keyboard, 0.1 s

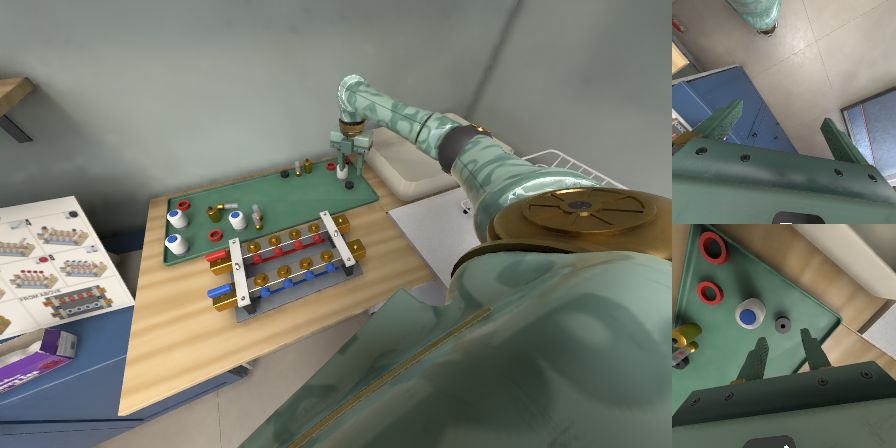R 45 429 584, 2 100 -1, 93 -2 -38, 46. L -446 288 -273, -1 100 0, -31 0 -95, 110. Base. Head -42 50. Camera 1410, 0 77 64, 100 0 0

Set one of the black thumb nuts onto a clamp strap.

R> f4
